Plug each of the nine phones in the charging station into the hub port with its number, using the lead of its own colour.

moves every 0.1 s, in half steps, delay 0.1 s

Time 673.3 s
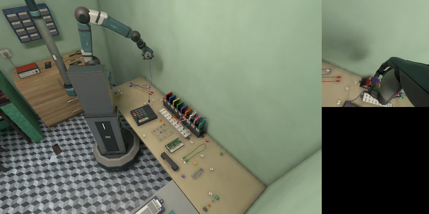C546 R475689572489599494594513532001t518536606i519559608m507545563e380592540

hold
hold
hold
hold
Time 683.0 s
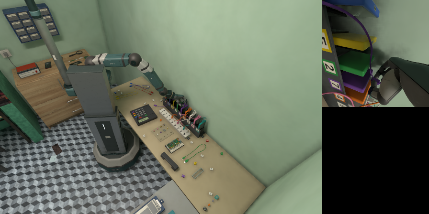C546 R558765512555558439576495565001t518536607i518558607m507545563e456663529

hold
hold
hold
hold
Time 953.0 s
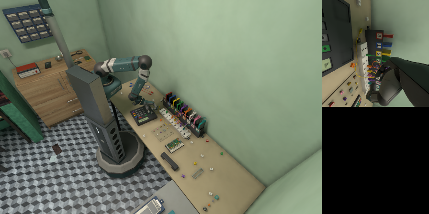C546 R491775500545565439579502561011t517528606i518565607m507544574e477654508

B552497453
B548498458
R498500498500500500500 B539498468
B525499479
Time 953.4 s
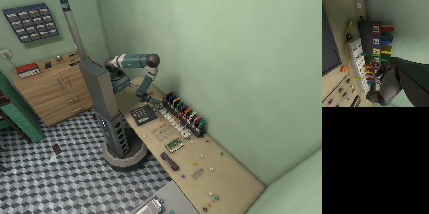C546 R503775504537565433586503550011t517528606i518565607m507544574e489654513

R498498498
R498498498
hold
hold
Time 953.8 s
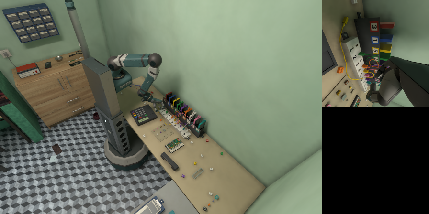C546 R505775504535565433588503548011t517528606i518565607m507544574e493654514

hold
hold
hold
R497508512514506501500t500501500i500500501
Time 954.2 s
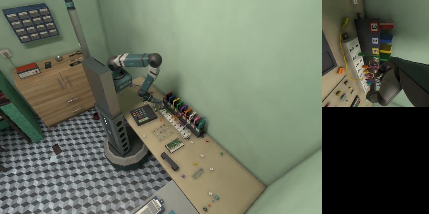C546 R505775504535565433588503548011t517528606i518565607m507544574e493654514

R497520526530514501500
R496528537542520502500
R495532545548526501500
R493536549553528503500
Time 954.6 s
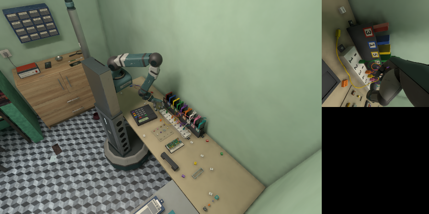C546 R504780511528580447593493537011t517529606i518565608m507544574e494655517

R493538551553530505500
R493536549551532507500
R493536549549532507500
R493536551547534507500
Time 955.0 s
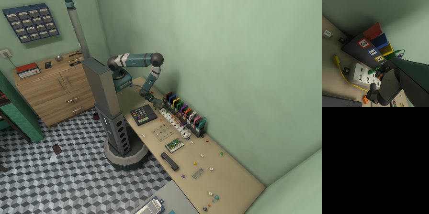C546 R502789523515596476599486510011t517529606i518565608m507544574e496658522

R493536551547534509500
R493534547541532510500
R494530541535530508500
R495522531527522507500
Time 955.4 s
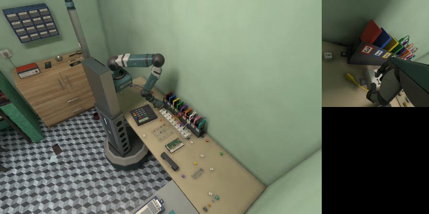C546 R500797534507600505598494481011t517529606i518565608m507544574e498663529

R498514520517514504500
R499506512510508503500
R499502506
hold
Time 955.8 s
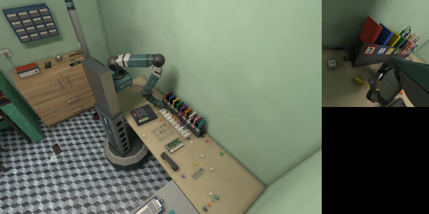C546 R500800538505599516596500471011t517529606i518565608m507544574e498666532

R500500500500500500500
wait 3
R497516524500492500500t500501500i500498499
R495532547500486500500t501505498i501494497m500500498
R495534549500484500500t500502499i500497499m499500500
